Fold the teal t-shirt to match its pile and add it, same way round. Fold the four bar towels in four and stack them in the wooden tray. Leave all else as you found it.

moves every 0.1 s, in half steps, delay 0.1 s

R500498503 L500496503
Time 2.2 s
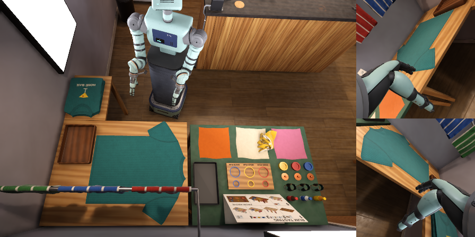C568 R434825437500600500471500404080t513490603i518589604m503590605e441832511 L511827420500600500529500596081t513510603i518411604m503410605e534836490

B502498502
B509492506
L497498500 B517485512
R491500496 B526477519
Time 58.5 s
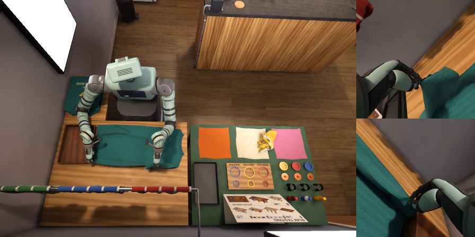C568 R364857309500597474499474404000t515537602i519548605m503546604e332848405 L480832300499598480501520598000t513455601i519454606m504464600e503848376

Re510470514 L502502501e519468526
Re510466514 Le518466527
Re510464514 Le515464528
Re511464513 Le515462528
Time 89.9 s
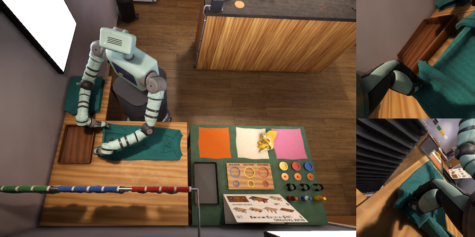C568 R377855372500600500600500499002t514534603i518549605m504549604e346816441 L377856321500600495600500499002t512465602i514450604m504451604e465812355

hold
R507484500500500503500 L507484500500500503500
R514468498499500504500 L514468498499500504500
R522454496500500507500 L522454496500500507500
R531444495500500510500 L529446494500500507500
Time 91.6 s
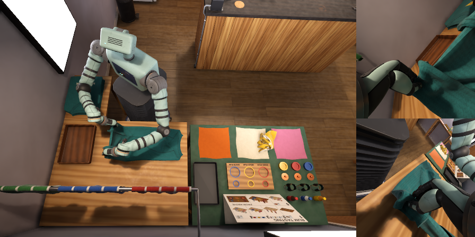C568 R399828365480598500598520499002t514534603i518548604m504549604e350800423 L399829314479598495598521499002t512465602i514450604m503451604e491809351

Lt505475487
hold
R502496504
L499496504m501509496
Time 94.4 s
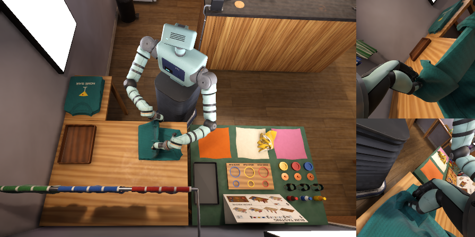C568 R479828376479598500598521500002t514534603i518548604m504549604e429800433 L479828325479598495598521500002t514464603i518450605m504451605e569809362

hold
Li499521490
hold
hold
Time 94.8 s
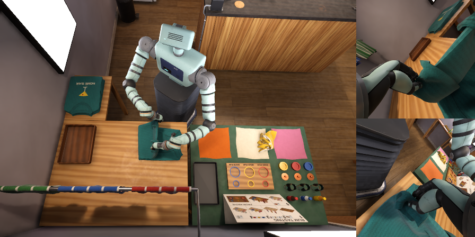C568 R478828376480598500598520500002t514534603i518548604m504549604e429800433 L478828325480598495598520500002t514464603i517450605m503451605e570809362

hold
hold
hold
hold
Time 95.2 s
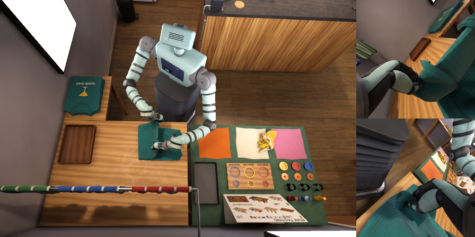C568 R479828376479598500598521500002t514534603i518548604m504549604e429800433 L478828325479598495598521500002t514464603i517450605m503451605e570809362

hold
hold
hold
hold
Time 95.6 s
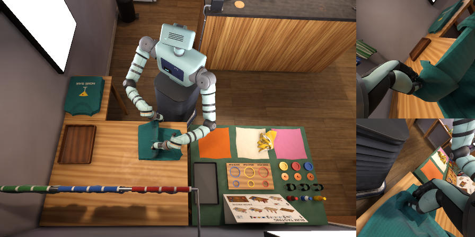C568 R479828376479598500598521500002t514534603i518548604m504549604e429800433 L478828325479598495598521500002t514464603i517450605m503451605e570809362

hold
R507506497500500503500 L507506497500500503500
R516516492500500507500 L516516492500500507500
R525526486499500512500 L524526487499500512500
R530536482500500514500 L529534484500500514500
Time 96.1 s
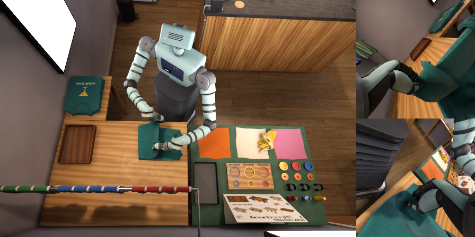C568 R480830375477597500597523500002t514534603i518548604m504549604e431800432 L480830324477597495597523500002t514464603i517450605m503451605e571810364

R530540482500500514500 L530540482500500514500
R530542485500500514500 L528542485500500514500
R528542488498500516500 L524542490500500514500
R527542492498500516500e536490484 L525544493500500514500
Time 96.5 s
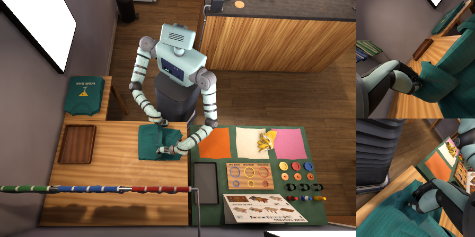C568 R486840370466594501594534500002t514533603i518548604m504549604e441800428 L486839320466594495594534500001t514464603i517450605m503451605e575816369

R526544494497500515500e530482482 L525544493500500514500
R523546495498500513500e534482483 L522546493498500516500
R522548496500500514500e540482482 L521548495498500516500
R521548498500500514500e543480481 L520548497500500514500
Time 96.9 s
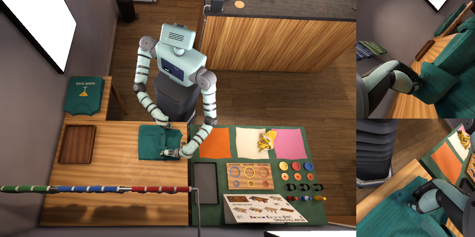C568 R492850368455590500590545500002t514533603i518548604m504548604e449797425 L491850318455589495589545499001t514464603i517450605m503451605e574821376

R516538499499500512500e536484487 L516540499500498510500
R512526501499500509500e530486492 L509526501500498507500
L504512505
R500500503
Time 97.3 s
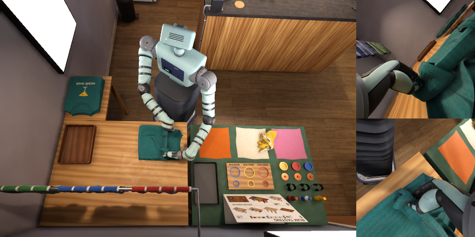C568 R495859367447585501585553500002t514533603i518548604m504548604e457794421 L494859317447585495585553500001t514464603i517450605m503451605e572825379

hold
L499496502
hold
hold
L500496503
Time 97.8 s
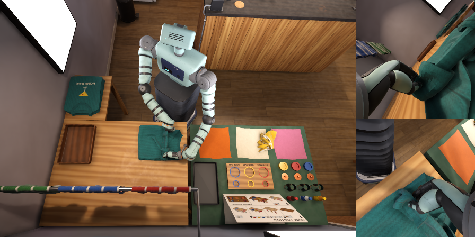C568 R496860367447585500585553500002t514533603i518548604m504548604e457794421 L494860317447585495585553500001t514464603i517450605m503451605e572825380

hold
hold
R498502503 L497500505499502502500
R498506503e504496498 L493506507
R498508503e504494498 L490508507500500500500
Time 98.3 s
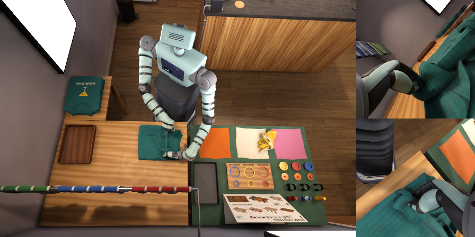C568 R495861367447585500585553500002t514533603i518548604m504548604e457793421 L494861317447584495585553499001t514464603i517450605m503451605e571826380

R498508503e504496498 L491506506
Re504498498 L494502505
R498498503 Lm501511495
hold
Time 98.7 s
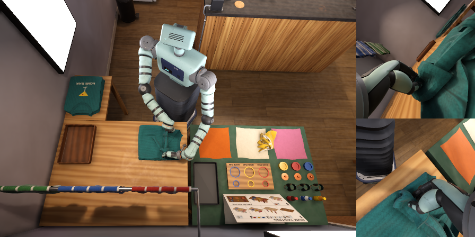C568 R495862367447585500585553500002t514533603i518548604m504548604e457793421 L492862318447585495585553500001t514464603i517450605m503451605e570826380

hold
hold
R503496502t503527486i498483492m500493497 L503494502i499521491m500510495
R505494503t501517493i498489496m499496499e508490496 L506492502t501484492i499515494m500507496
R505492503t499499499i499502500m499505501e506486495 L506492502t500503500i500501499m499497499
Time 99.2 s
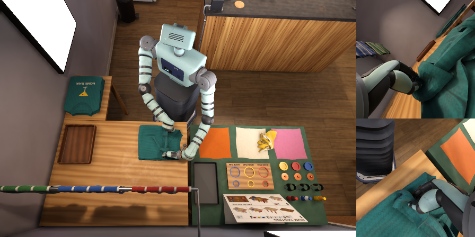C568 R496862367447585500585553500002t515533603i519548604m504548604e457793421 L493862318447585495585553500001t514464603i517450606m504451605e570826380

R506490502t498494501i499504501m499504501e506488495 L505492503t499507502i501500500m499499500
R505492503t499487501i500510501m500509501e506490495 L505494503t499514501i501493500m499493500
R505492503t499480501i500516501m500513501e505490496 L505494503t499520501i501486500m500488501
Rt500487500i500511500m500510500e504494498 L503494502m500489500
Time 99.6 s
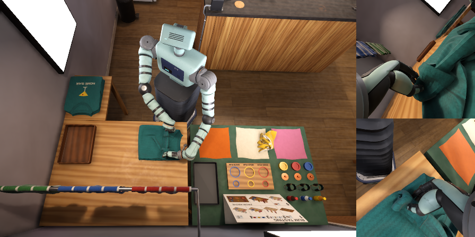C568 R497861367447585500585553500018t513524604i518555605m503556605e458790420 L494861318447585495585553500016t513474604i518446605m503446605e572826380

Rt500494500i500505500m500505500 Lt500508500i500493500
Lt500501500
hold
hold
R505492503499500494500 L505490503499500494500i500501500
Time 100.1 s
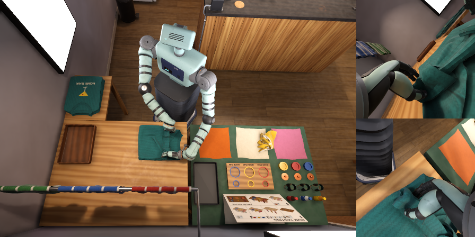C568 R497861367447585500585553500036t512515604i518563606m503563605e458789419 L494861318447585495585553500036t512485605i518436605m503437605e572826380

R510484503499500487500e490492497 L510484503499500487500
R508478503499500480500e476484495 L512478504501500481500
R505474503499500477500e467482498 L508472503501500478500
R496472502500500476500e460484501 L500470503502500477500
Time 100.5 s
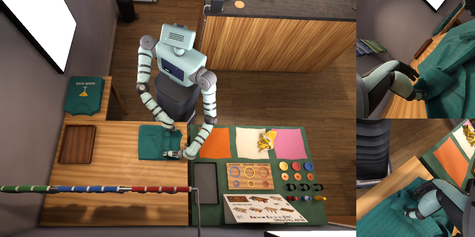C568 R499858367456590500590544500036t513515604i518563606m503563605e455787419 L497858318456590495590544500036t512485605i518437605m503437605e576824379

R486470502500500476500 L493470503503502475500
R479470502500500476500 L487470505506502475500
R472470502500500476500 L481468506505502476500
R472474502499500480500 L479472505504502481500
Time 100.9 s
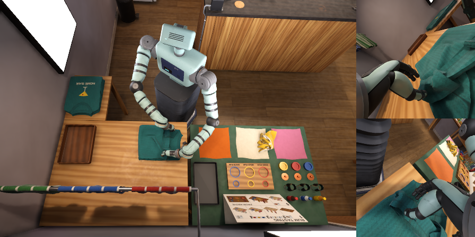C568 R497852367474596500596526500036t513515604i518563606m503563605e444785420 L495852318474597498597526500036t512485605i518437605m503437605e578818372

R476482503500500486500 L482478504502500487500
R489488502 L490486503500500493500
R498494503500500497500
L500496503
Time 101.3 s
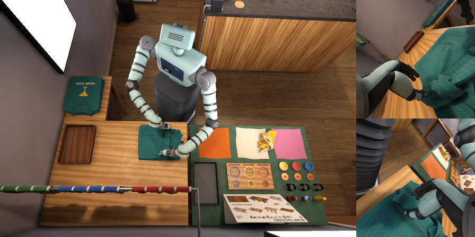C568 R493849367482598500598518500036t513515604i518563606m503563605e437786423 L493849319483599500599517500036t512485605i518437605m503437605e575813367

hold
R496498502t500503500i500498500m500498500 L497496505t500498500i500502500m500502500
R487498501500500497500t501506499i500495499 L485498504501500496500t501494499i500504499
R474500499500500493500t500502500i500497500m500498500 L472498505500500493500t500497500i500502500
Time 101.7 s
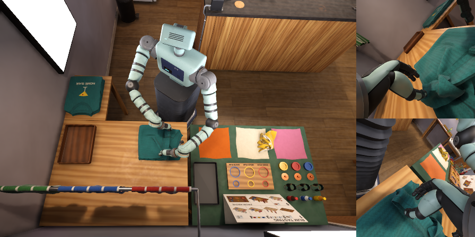C568 R492849367483599499599517500033t513516604i518562606m503562605e437787423 L492849319483599500599517500034t512484605i518438605m503438605e575813367

R460504498501500488500t500502500i500498500m500497500 L460502508498500489500t500496500i500504500m500505500
R452506498500500486500t500507499i500495499m500497499 L451504510499500484500t500493499i500504500m500503500
R455510498499500484500t500501500i500497500m500498500 L454508509500500483500t500499500i500501500
R462514498499500484500t500505500i500496500m500495500 L463512508499500484500t500496500i500504500m500505500
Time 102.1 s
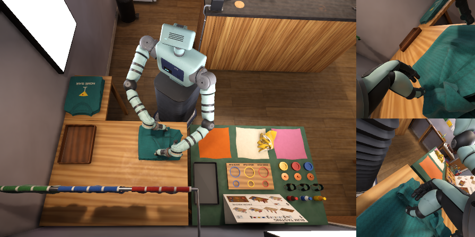C568 R484851366493600500600507500024t513522604i518557605m503559605e432790426 L483851320493600500600507499023t513477604i518443605m503442605e567812364

R473518500500500486500t500502501i500497501 L473516508499500487500i500504500
R484520501501500488500t500503500i500495500m500495500 L483520507500500490500t500496500i500505500m500505500
R490530503499500494500t500503500i500495500m500495500 L490528507499500494500t500496500i500505500m500505500
R493538503t500504500m500496500 L495536507500500497500t500499500i500501500m500501500
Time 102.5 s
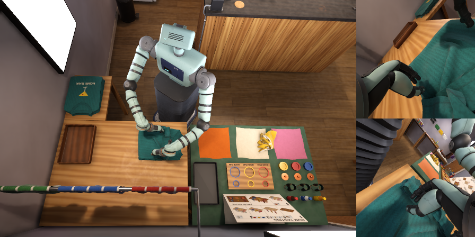C568 R479856365503600500600497500016t513524604i518553606m503554605e432795429 L478856321502600500600498499015t513475604i518447605m503447605e559811363

R498540503m500497500 L497540505t501490497i499506498m500503499
R499538504t500506498i500495498m500498499 L500538503t500499500i500501500m500501500
R502530504t499501500i500499500m500499500 L502530504t500496499i500503499m500502499
R503518502t500505499i500496499m500498500 L502520504t501488496i500508497m500505498
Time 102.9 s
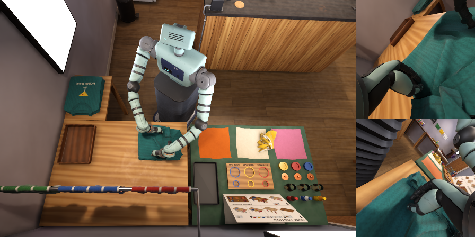C568 R478865365503600500600497500007t513530604i518548605m503550605e436799429 L478865321503600501600497499007t513470603i518451605m503450605e556813365

R500508503t501511497i500493498m500496499 L500508503t499502501i500499501m500500501
Rt501514495i499491497m500495498 Lt500501501i500499501m500500501
Rt501507498i500495499m500497499 L500496503t500496499i500503500m500502500
Rt500501500i500498500m500499500 Lt501492497i500505498
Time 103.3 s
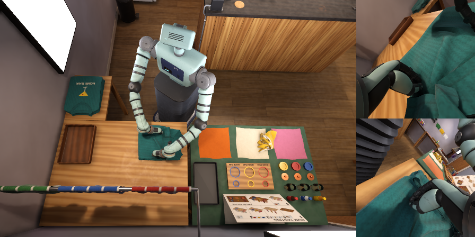C568 R479868365502600500600498500000t513537602i517544604m503546604e439800429 L478867321503600500600497500002t513467603i518453604m503451605e555814366

Rt501499501i500499500m500501501 Lt500496499i500502499
Rt500498501 Lt500501500
Rt500498501 Lt500503501i500499500m500499500
Ri500501500 Li500499501
R502496504t500498501 Lt500503501i500498501m500499501
R503496502t500497501i500503501m500502501 L503496502t500504501i500497501m500498501
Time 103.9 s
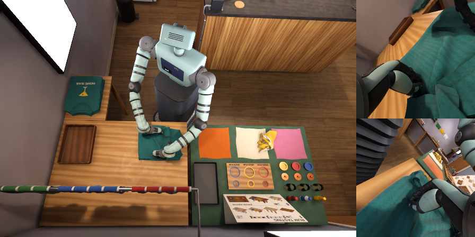C568 R479867365502600500600498500000t512534603i518544604m503546604e439800429 L478867321503600500600497499000t513465603i518454604m503453604e555814366

R505498503t500495501i500505501m500504501 L506496502t500507502i500494501m500496501
R506498502t500491501i500510501m500509501 L506498502t500510501i500491501m500493500
R506496502t500495500i500505500m500504500 L506498502t500506501i500494501m500496500
R505496503t500490500i500510500m500508500 L506498502t500508500i500491500m500492500
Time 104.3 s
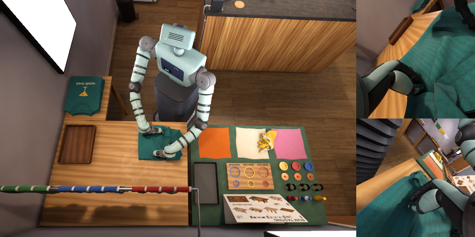C568 R480868365502600500600498500008t512529604i518549605m503550605e439800429 L479867321503600500600497499010t513472604i518450605m503449605e556814366

R505498503t500495500i500505500m500503500 L505498503t500505500i500494500m500495500
R505498503t500489500i500511500m500507501 L505496503t500509500i500489500m500491500
R505496503t501493500i500506500m500504501 L506496502i500492500m500494500
R505496503t501489499i500507500m500509500 L506498502t500510500i500489500m501491500
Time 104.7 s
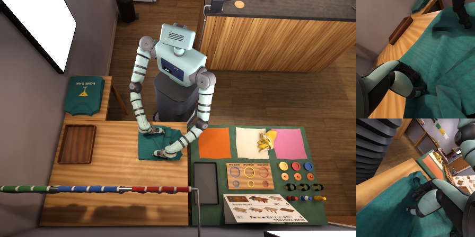C568 R481867365502600500600498500026t512520604i518560605m503557605e440801429 L481867321503600500600497500028t513480604i518440605m503440605e558814366

R505496503t501493499i500501500m500506499 L505498503t500505500
R505498503t500490499i500504500m500510499 L505496503t500506500i500491500m500491500
R505498503t500492500m500508500 L505496503t500506500i500491500m500492500
R505496503t500492500i500505500m500507500 L505498503t500506500i500492500m500492500
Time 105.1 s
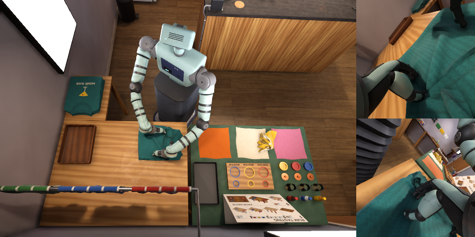C568 R482867365502600500600498500040t513512603i518563605m503565605e440801428 L482867321503600500600497500042t512487604i518432605m504433605e559814366

R507496505t500492500i500506500m500507500 L505498503i500493500m500493500
R508496503 L506496502t500503500i500495500
R506498502t500494500i500506500m500507500 L506496502t500506500i500494499m500494500
R505498503m500506500 L506498502
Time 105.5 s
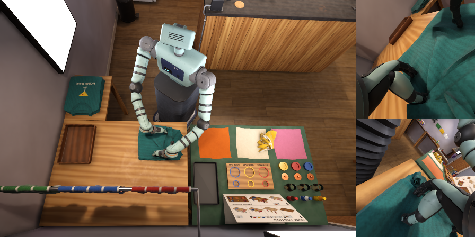C568 R484867365502600500600498500056t513502604i518569605m503573605e441801428 L483867321502600500600498500055t512492604i518424605m504425605e560814366

R505496503t499495500i500507500m500507500 L506498502t500506500i500495500m499494500
R505496503i500506500m500503500 L505496503t500505500i500498500m499496500
R506496502t500495500i500508500m500502501 L505496503t500506500i500497500m499495500
R508496503t500500501i500507500m500500501 L506498502t500503500
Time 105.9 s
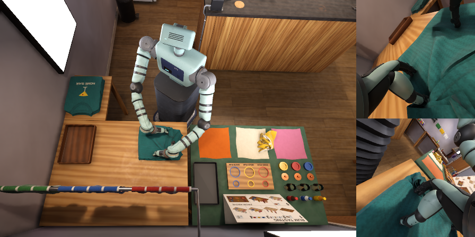C568 R485867365502600500600498500068t512498604i518576605m503580605e441801428 L484867321502600500600498500067t512498604i518418604m503419605e561815366

Rt500500501i500506500m500502501 L506498502t500504500i500497500m500495500
R505498503i500501500 L505496503t500503500i500498501
R505498503t500498500i500501500m500504500 L505496503t500506500i500497501m500496501
R505496503 L506498502t501505499
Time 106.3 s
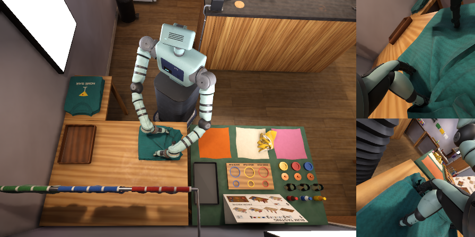C568 R486867365502600500600498500074t513496604i518584605m503581606e442801428 L486867321502600500600498500076t512503605i518414604m503415605e562815366

R505496503t500496500i500503500m500505500 L506498502t501506499i500497499m500496500
R505498503i500503500 L505496503t500502499
R505498503t500497499i500503499m500503499 L506496502t500503499i500496498m500495499
R505496503i500503499m500503499 L506498502
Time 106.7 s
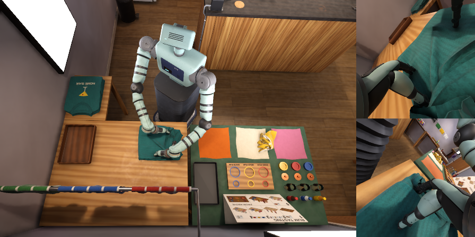C568 R488867365502600500600498500080t513492604i518587605m503587606e443801428 L487867321502600500600498500081t513509604i517411604m503410605e564815366

R505496503t500498499e503492495 L505498503
Ri500503499 Li500501501m500499500
R500496503 Li500502502
R500496503 Lm501501501
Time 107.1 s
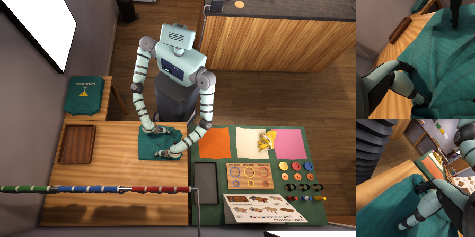C568 R488867365502600500600498500080t512489603i518589604m503589605e443800427 L488867321502600500600498500081t513510603i518408603m503407604e565815367

Li500502501
Lm500502501
Li500502501
Lm500502500
